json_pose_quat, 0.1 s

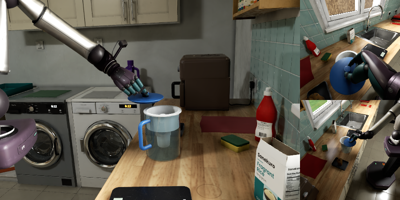R 567 109 229, 62 19 -77, 29 -96 0, 11, tips 15 28 124, 15 62 126, 6 45 63, -10 43 56, -22 42 51. Base. Camera 488 -849 438, 10 97 -24, 99 -11 -4
{"arm": {"position": [0.567, 0.109, 0.229], "rotation": [0.051, -0.929, -0.138, -0.339], "gripper": 0.011, "thumb": [0.015, 0.028, 0.124], "index": [0.015, 0.062, 0.126], "middle": [0.006, 0.045, 0.063], "ring": [-0.010, 0.043, 0.056], "little": [-0.022, 0.042, 0.051]}, "base": [0.000, 0.000, 0.000]}

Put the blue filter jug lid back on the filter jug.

{"arm": {"position": [0.576, 0.098, 0.228], "gripper": 0.000, "thumb": [0.017, 0.049, 0.117], "index": [0.019, 0.040, 0.118], "ring": [-0.010, 0.043, 0.055], "little": [-0.021, 0.041, 0.052]}}
